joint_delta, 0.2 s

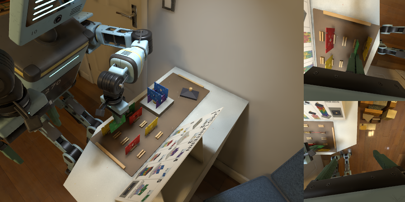R joints 158 60 -89 105 -62 116 -129, 421 -330 340, 0 0 -100, 0 -100 0, 110. L joints 126 6 -89 95 95 -91 -16, 446 -49 114, 0 0 -100, -97 25 0, 1. Torso joints 336. Base. Camera 782 -450 757, -28 64 -72, 90 43 3

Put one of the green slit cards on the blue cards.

R498500499502499498500500 L521552527511525467463499 T503
